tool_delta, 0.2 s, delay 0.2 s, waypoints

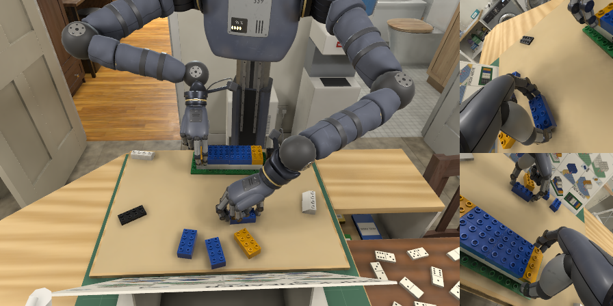R -69 563 663, 1 100 0, 2 0 -100, 65, tips 15 6 124, 23 86 125, 6 86 125, -10 42 56, -22 41 51. L 39 584 462, 0 100 0, 99 0 13, 61, tips 15 -8 125, 24 -83 125, 6 -83 125, -10 -40 66, -21 -39 60. Base. Camera 618, 1 65 76, 100 -2 0

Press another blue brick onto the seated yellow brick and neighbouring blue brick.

R496503485500501500511t500496500i501506501m500506501r500499503l500499503 L514505495500500500482t503460491i499518498m499516496r500500497l500500498 B500500500
